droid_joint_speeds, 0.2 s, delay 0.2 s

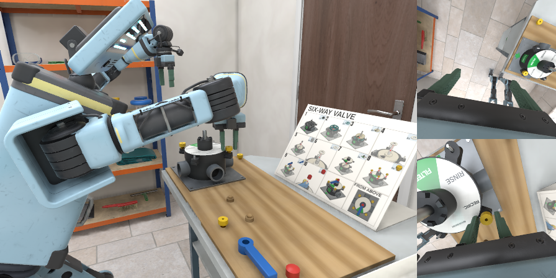R joints 133 13 -101 73 106 -87 -15, 578 -55 132, 0 1 -100, 95 -30 0, 35. L joints 154 48 -93 85 -67 115 -138, 489 317 345, 0 0 -100, 0 -100 0, 110. Torso joints 388. Base. Camera 59 -871 442, 45 85 -28, 88 -48 -3

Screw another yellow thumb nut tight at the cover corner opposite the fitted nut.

[-0.14, -0.02, 0.13, -0.03, -0.16, -0.08, -1.99, 0.68, -0.05, 0.02, -0.02, 0.04, -0.01, -0.04, 0.00, 0.00, 0.018, 0.000, 0.000, 0.00]
